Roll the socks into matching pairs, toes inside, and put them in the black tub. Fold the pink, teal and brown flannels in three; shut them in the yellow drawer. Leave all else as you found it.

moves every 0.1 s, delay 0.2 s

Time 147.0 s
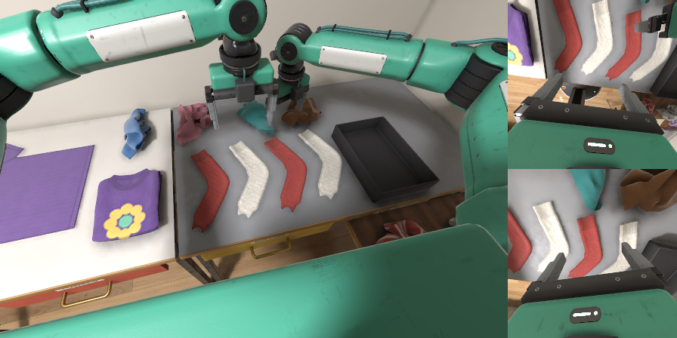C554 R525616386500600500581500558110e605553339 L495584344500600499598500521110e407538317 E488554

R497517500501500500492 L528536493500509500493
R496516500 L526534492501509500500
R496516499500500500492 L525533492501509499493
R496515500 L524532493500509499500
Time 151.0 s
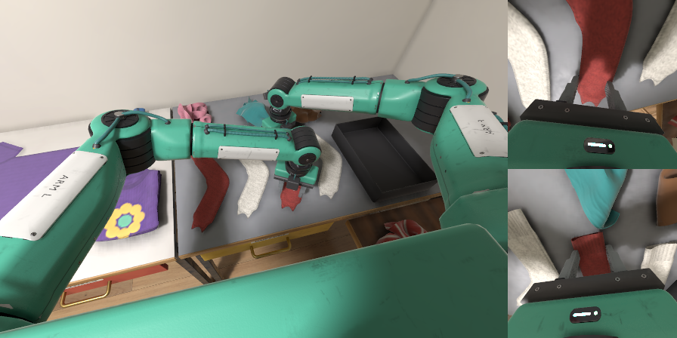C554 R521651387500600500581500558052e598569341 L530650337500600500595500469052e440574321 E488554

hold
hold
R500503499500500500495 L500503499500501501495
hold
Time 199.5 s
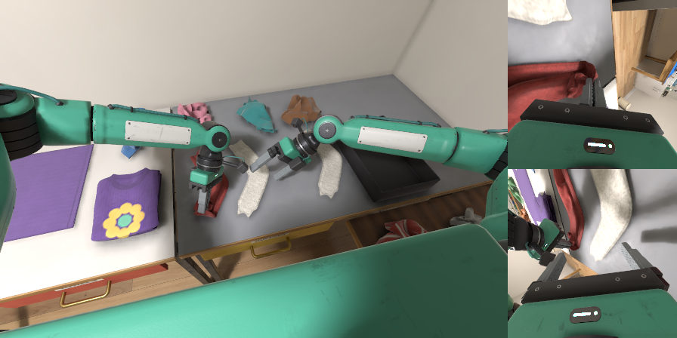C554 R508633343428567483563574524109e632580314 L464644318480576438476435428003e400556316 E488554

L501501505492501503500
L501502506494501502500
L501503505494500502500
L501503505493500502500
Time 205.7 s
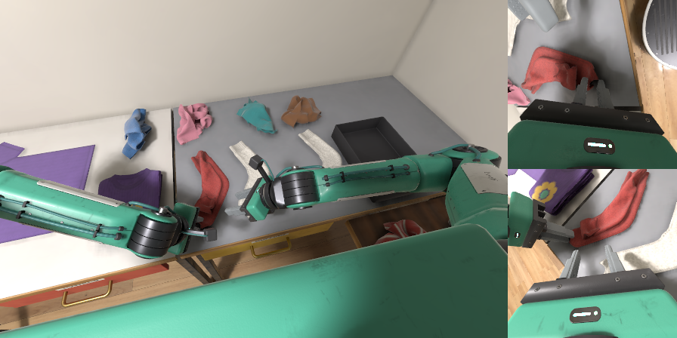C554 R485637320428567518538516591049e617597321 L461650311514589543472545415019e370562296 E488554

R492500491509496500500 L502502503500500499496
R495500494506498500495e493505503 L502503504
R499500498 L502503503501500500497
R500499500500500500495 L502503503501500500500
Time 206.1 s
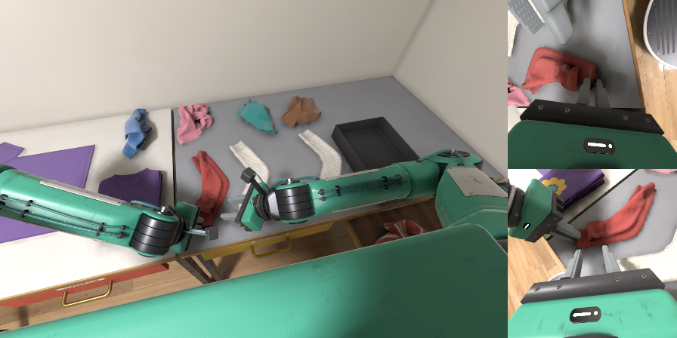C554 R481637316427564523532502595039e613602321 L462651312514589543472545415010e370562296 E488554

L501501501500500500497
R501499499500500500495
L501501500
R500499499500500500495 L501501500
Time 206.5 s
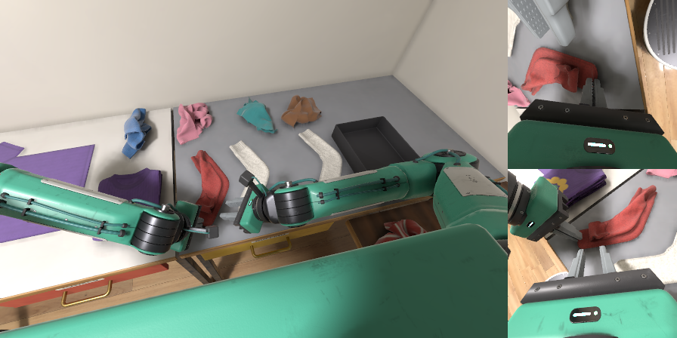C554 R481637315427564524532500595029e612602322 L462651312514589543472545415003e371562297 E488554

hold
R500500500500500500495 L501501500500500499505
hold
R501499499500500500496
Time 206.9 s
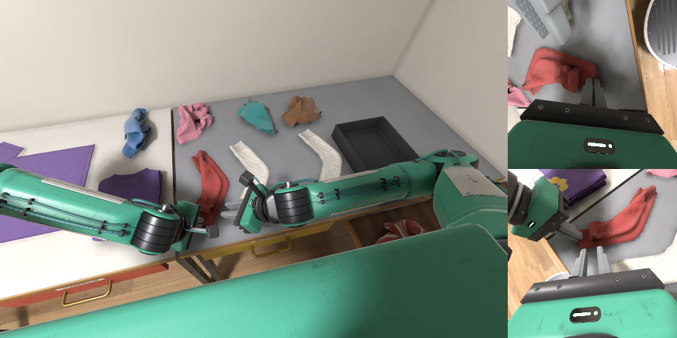C554 R481637315427564524532500595019e612602322 L462651313514589543472545415003e371562297 E488554

R500499499
R500499500501500500497
hold
R501500499500500500497 L501501500500500500500
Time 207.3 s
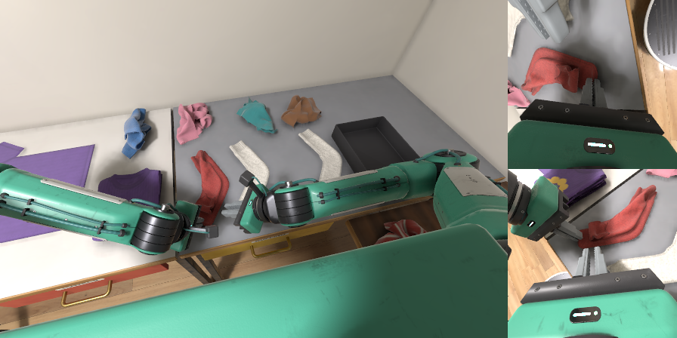C554 R481637315427564524532500595010e612602322 L462651313515589543472545415003e370562296 E488554

L501500500495500502500
L501498500488500504500e513477513
L501496500484500505500
R500499499 L500495499483500506500
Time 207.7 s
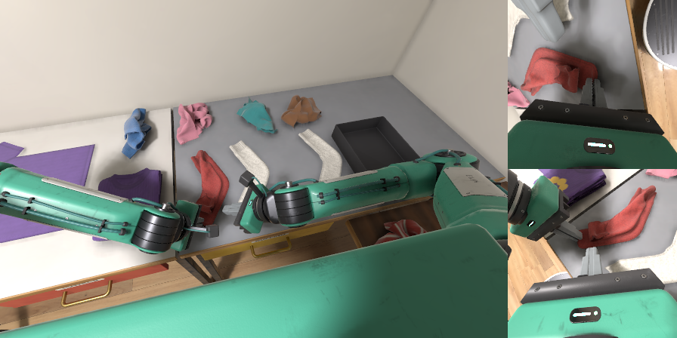C554 R481637315427564525532500595000e612602321 L462651313514590540471543414003e371561297 E488554

L500495499483500506500
L500494499483500506500
L500494500483500505500
L500495500483500505500
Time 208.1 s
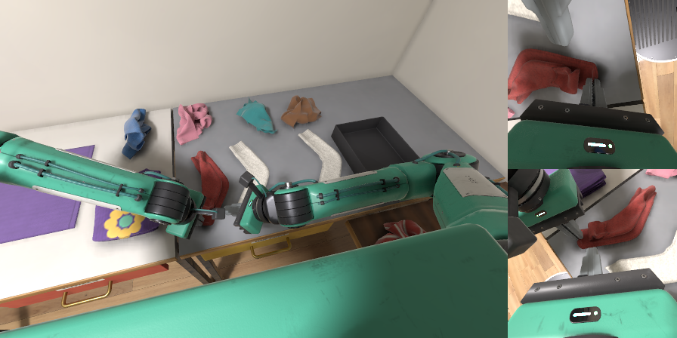C554 R481637315427564524532500595000e612602321 L462650313506598518469519407003e378550303 E488554

L500495500483500506500
L500495501483500506500
L501494503483500505500
L501494503483500505500e517502510
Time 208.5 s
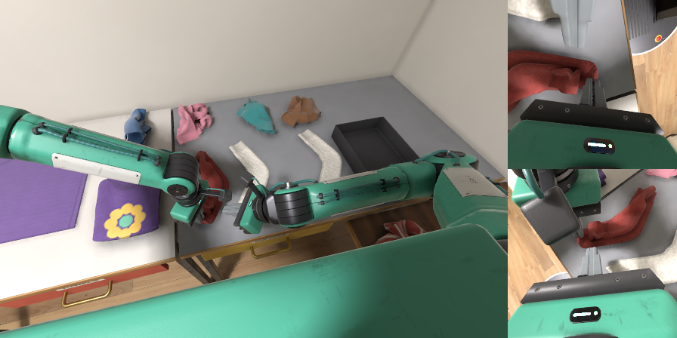C554 R481637315427564525532500595000e612602321 L462648313497600493469492405003e384545307 E488554

L501495504483500506500
L501495505484500506500
L502496505484500506500
L501497505484500505500
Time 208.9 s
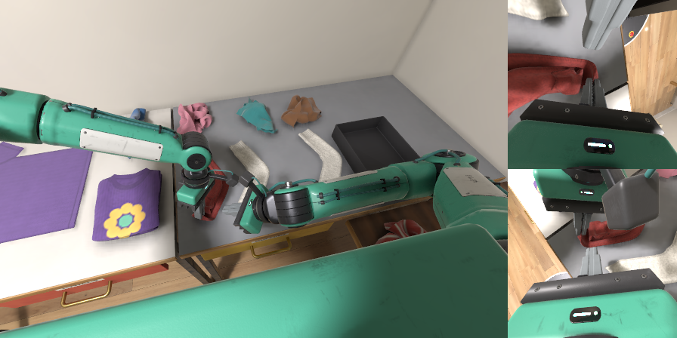C554 R481637315427564524532500595000e612602321 L462645315490594468470466411003e391545311 E488554

R499500499 L501498505485500505500
R498501500 L501499505486500505500
R495501500 L502500505487500504500
R493502501 L502501505487500504500
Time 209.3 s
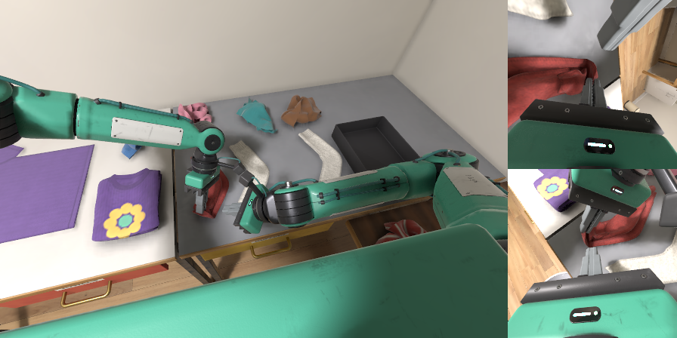C554 R481637315427564524532500595000e611602321 L463644318483585449473447420003e399551315 E488554

R492502502 L501501506488500504500e523513508
R491503502 L501502506488500504500
R490503502 L502502506488500504500
R490503502 L502503505488500504500
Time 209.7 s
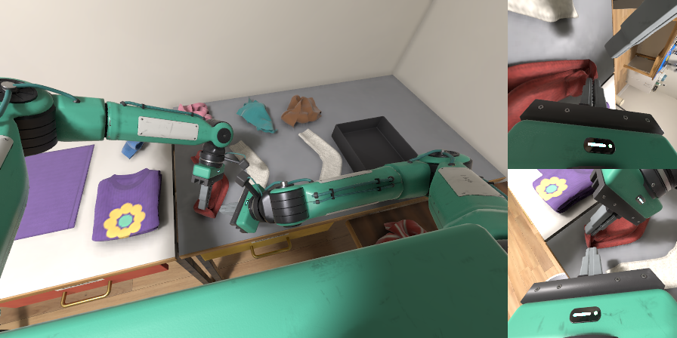C554 R479638316427564524532500595000e609603322 L464644321478571433477430432003e407557318 E488554

R493501501 L501502504492501503500
R497500500
L500499499499500501500
hold
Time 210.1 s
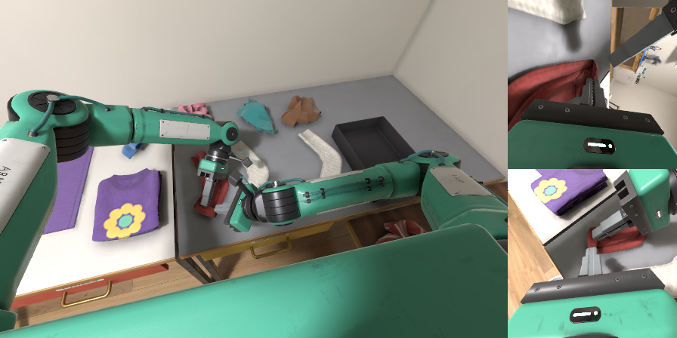C554 R475639317427564524532500595000e605605323 L465646323475557422482418446003e415564320 E488554

L499500499500500500500
R499500499 L499500499
R496500500 L500500500
R492501502 L500500501
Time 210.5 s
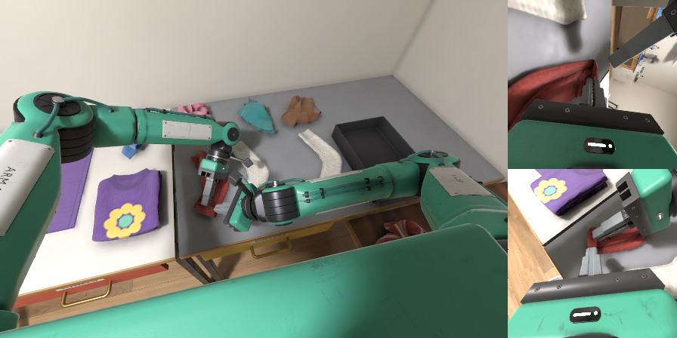C554 R475639317427564524532500595000e605605323 L465646324474556421482417447003e416564320 E488554

R490502504 L500500502
R490503504 L500500502
R493504503
R495505502 L500500500
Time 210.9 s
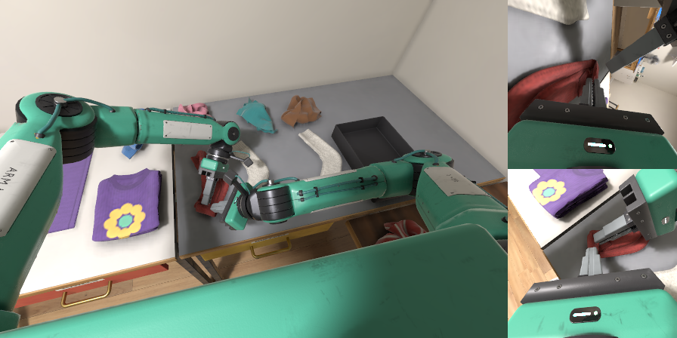C554 R471640318427564524532500595000e603606324 L465646325474556421482417447003e416565320 E488554

R496506501
R497508501
R498510501
R499512500
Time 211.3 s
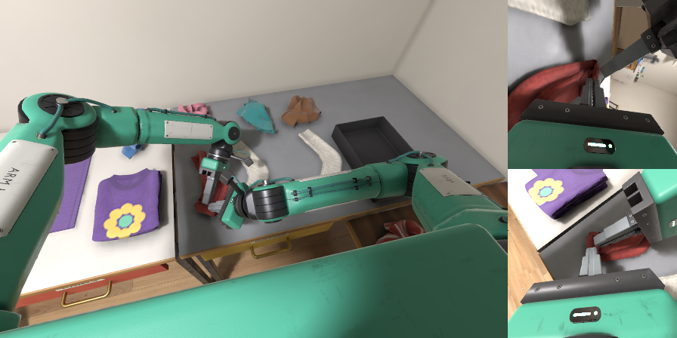C554 R470643320427564524532500595000e601607324 L465646325474556421482417447003e417565320 E488554

R499508500
hold
R500500499
hold
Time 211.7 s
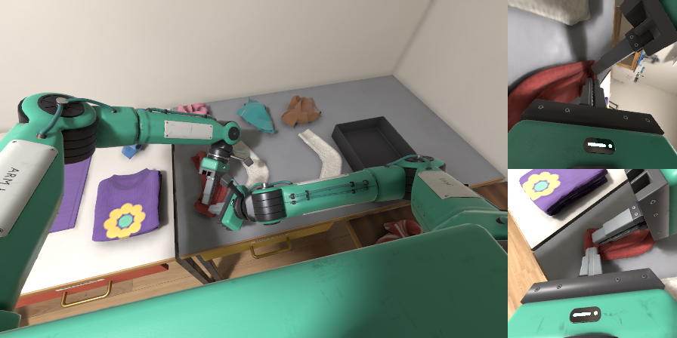C554 R469647320427564524532500595000e600609323 L465646325474556421482417447003e417565320 E488554

hold
L500498498501500500510
L499498497502500499513
L499497497502500499500
L500496499503500499503
L501494502505500498500
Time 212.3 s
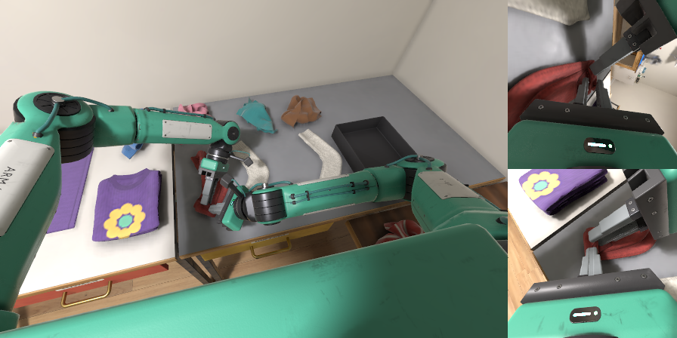C554 R469647320427564524532500595000e601609323 L465646325474558422482418445016e416564320 E488554

L501493504506500498503
L502492507507500498500
L502492510507500498500
L502491509507500497500e497488500
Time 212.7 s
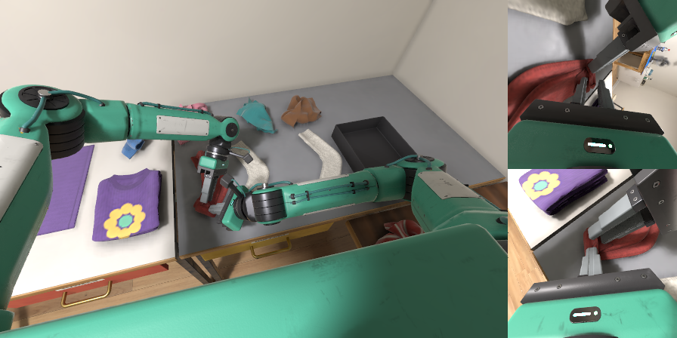C554 R469647320427564524532500595000e601609323 L465644326476564427480423440022e414561320 E488554

Re500497503 L502492506508500497505e495485499
L501493502511500496500
L499494499515500495503
L497495495516500495500
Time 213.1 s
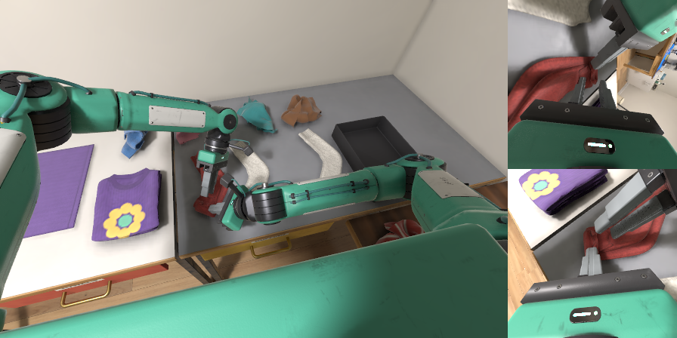C554 R469647320427564524532500595000e600608323 L466641330478571433477430433027e412555320 E488554

L497494494516500495503
L497495493516500495500e478481490
L497496492516500494500e478482489
L497496491516500494500
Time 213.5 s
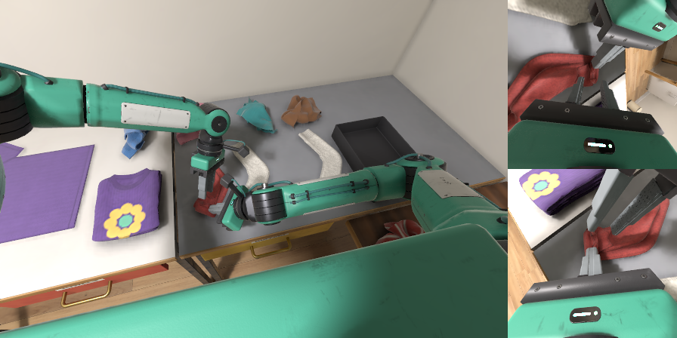C554 R469647320427564524532500595000e601608323 L466639329484587454472451417033e402548316 E488554

L497496491516499495505
L497498492516499495500
L497498492516500495500
L497499492516500494500
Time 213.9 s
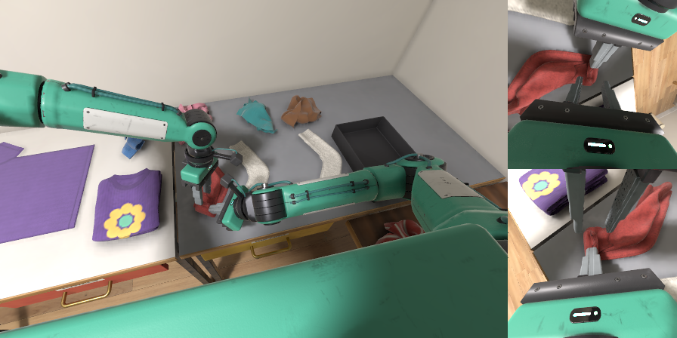C554 R469647320427564524532500595000e601608323 L465637326491596473470472409038e393540311 E488554

L498500492517500494500e486491489
L497502491518500494500
L497503491518500494503
L497505490517500494500
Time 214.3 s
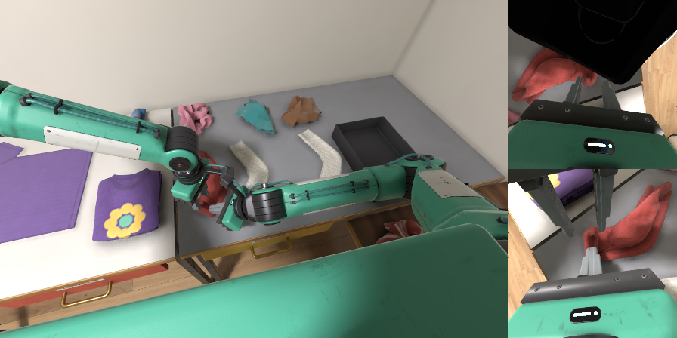C554 R469647320427564524532500595000e601608323 L464637322500600501469501405038e386536306 E488554

L498505491518500495500
L498505493518500495500
L499505494518500494500
L499505495518500494500
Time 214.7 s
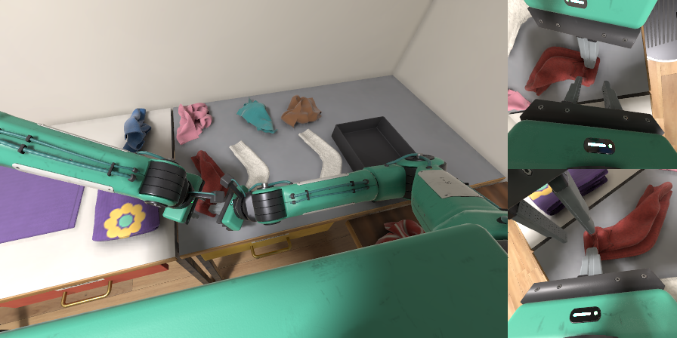C554 R469647320427564524532500595000e601608323 L462640318509596527470528409041e379538302 E488554

L499505497518500494500
L500505499516500495500
L501505499514500495500e488534487
L501506500512500496500e485539482
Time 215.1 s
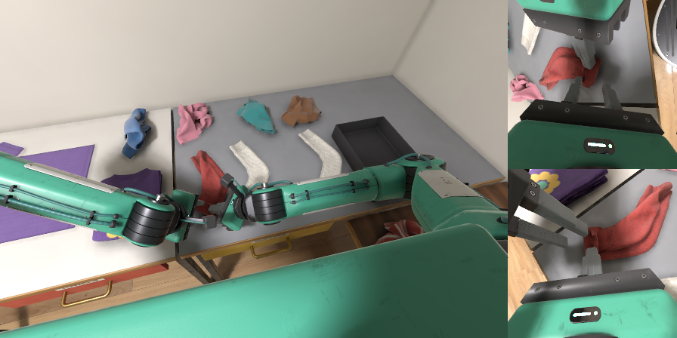C554 R469647320427564524532500595000e601608324 L462642317517585550474553419041e371552297 E488554

L500506501512500496500
L500506502513500496500
L502506502512500497500e493530485
L502504501507500498500
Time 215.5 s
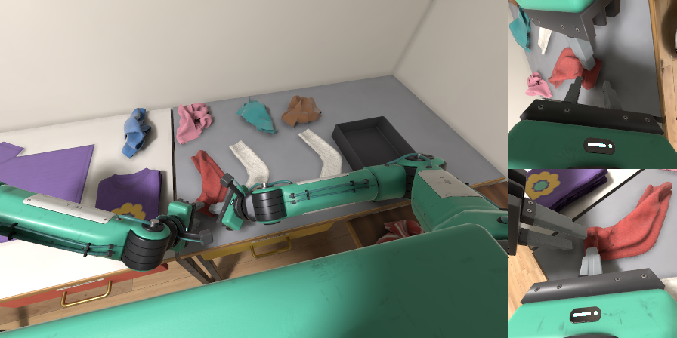C554 R469647320427564524532500595000e601608324 L462645317522573565477568430041e366567291 E488554

hold
hold
hold
L501500502500500500497
L501501504500500500495
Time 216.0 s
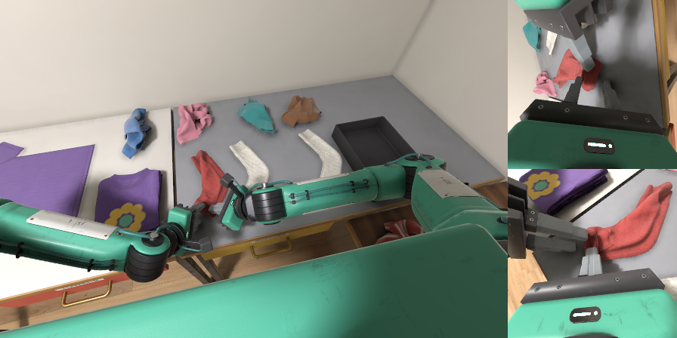C554 R469647321427564524532500595000e601608324 L462647318523567570479574436041e364575287 E488554

L502501505
L502501504500500500496
L502501505
L502500504500500500495
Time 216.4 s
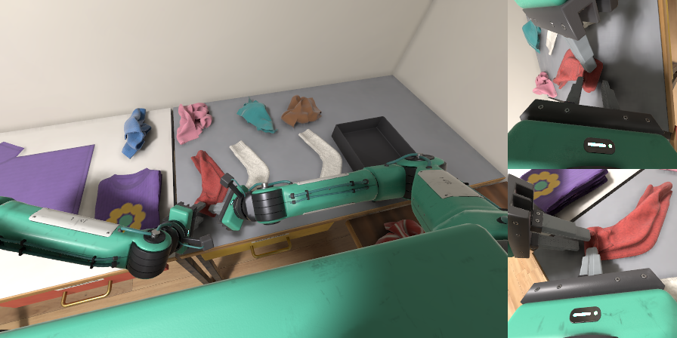C554 R469647321427564524532500595000e601608324 L463647319523567570479574436036e365575287 E488554

L502501504
L501502502501500500495
L501502501
L501502501500500500495
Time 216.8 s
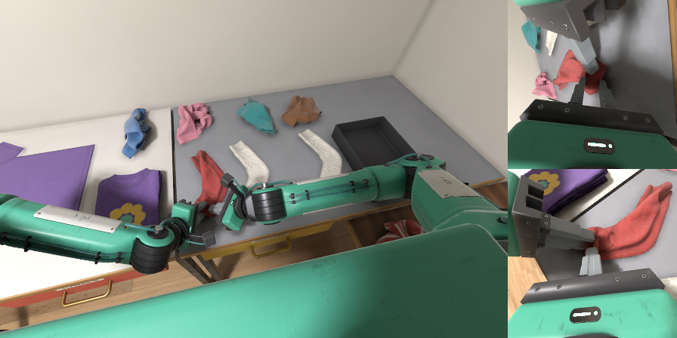C554 R469647320427564524532500595000e601608324 L463648321523567570479574436022e365575288 E488554

L502502502
L502502502500500500495
L501502502
L501502501500500500497
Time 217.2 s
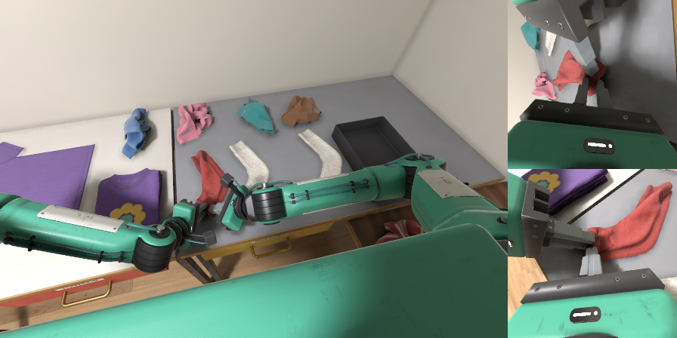C554 R469647320427564524532500595000e601608324 L464649322523567571479574436017e366576289 E488554

hold
L501500500500500500497
hold
hold
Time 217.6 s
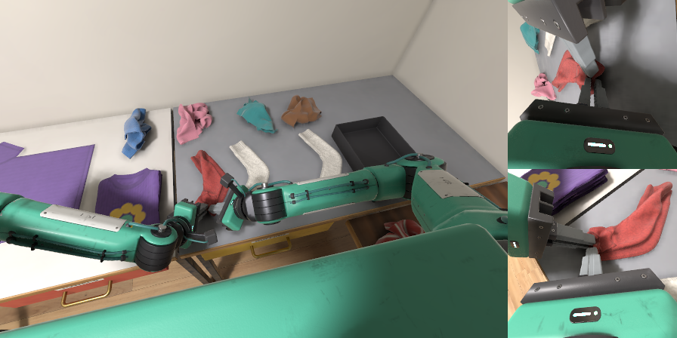C554 R469647320427564524532500595000e601608324 L464650323523567571479574436005e366576289 E488554

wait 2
R502495499 L500500499
R504491498
R506490498
R507491499
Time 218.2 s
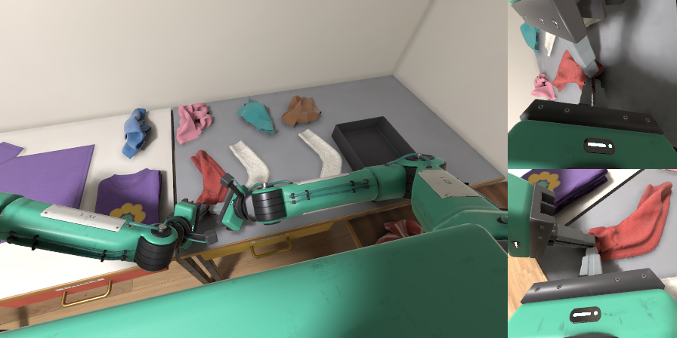C554 R469647320427564524532500595000e601608324 L464650323523567571479574436005e366576289 E488554

R508491499
R509491499
R510492500
R512492500
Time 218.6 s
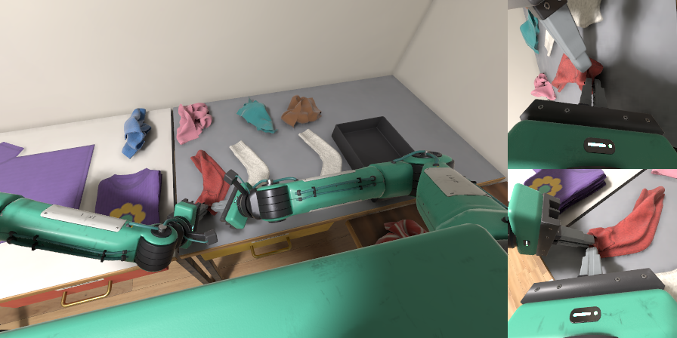C554 R472643320427564524532500595000e604605324 L464650323523567571479574436005e366576289 E488554

R514493501
R514493501
R516494501
R516495501
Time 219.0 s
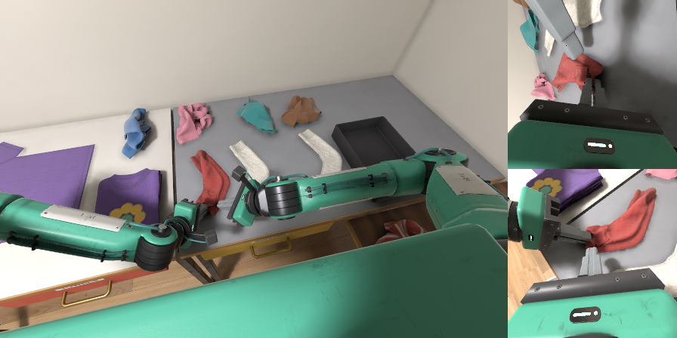C554 R477640321427564524532500595000e609602323 L464650323523567571479574436005e366576289 E488554

R510496500
R503498500
hold
hold
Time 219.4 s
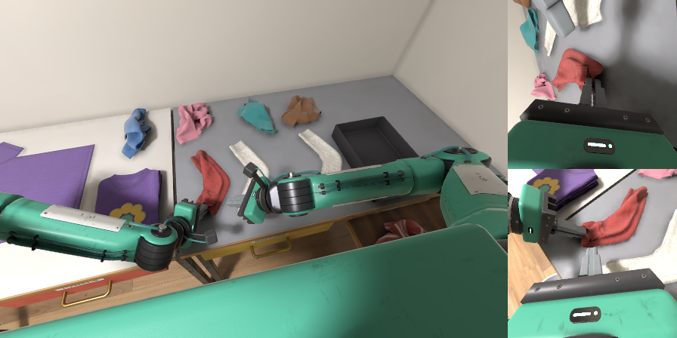C554 R483638321427564525532500595000e615599321 L464650323523567571479574436005e366576289 E488554

R501499500 L500498499493500502500
R501499502 L501496499486501505500
R502499503e501494503 L501494500483501506500e511465520
R502499503 L501494500483500506500e512463520
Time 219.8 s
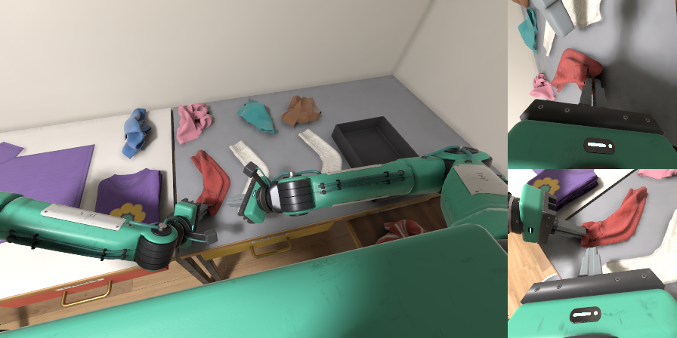C554 R483637322427564524532500595000e615598321 L464650323523570568479572434005e367575290 E488554

R501498503 L501495500483500506500e514466518
R501498502 L501495500483500506500e514468516
R501498502e501497501 L501494500483500505500e516469515
R501498502 L501494500483500505500
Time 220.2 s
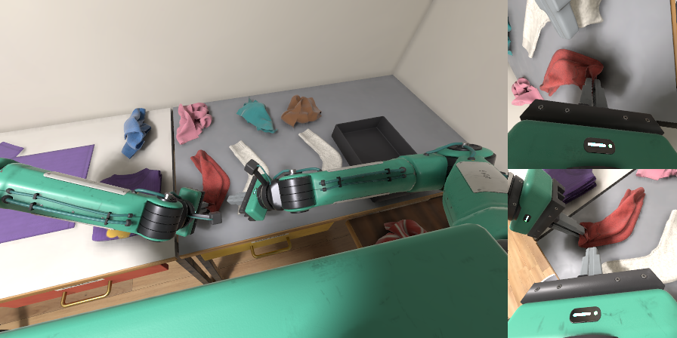C554 R484637323427564524532500595000e616596322 L464648323516586549473551419004e372560297 E488554

R501498502 L501494500483500506500
R501498502 L501494501482500506500
R501498503 L502494503482500506500
R501498503 L502494504482500506500
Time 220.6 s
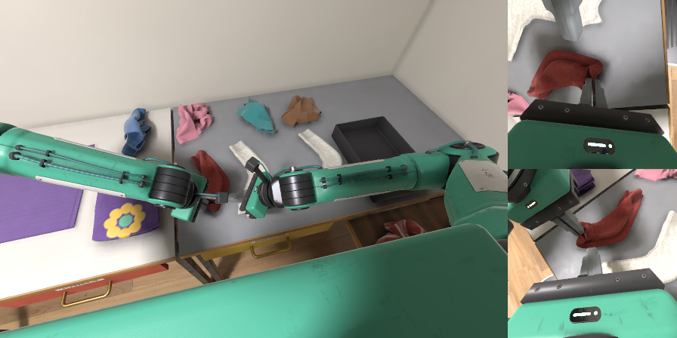C554 R484637324427564524532500595000e616595322 L464645324509596526469527409004e378548303 E488554

R501498502 L502494504482500506500
R501499502 L502494505482500506500
R501498503 L502494506482499506500
L502494506483499505505e519504511
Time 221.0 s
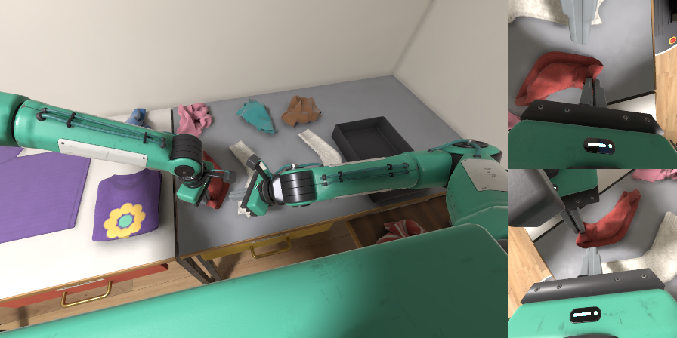C554 R485636326427564524532500595000e617594322 L465643326500600500468500405004e386542308 E488554

R500499501 L502496503489500503500
L501498500
hold
hold
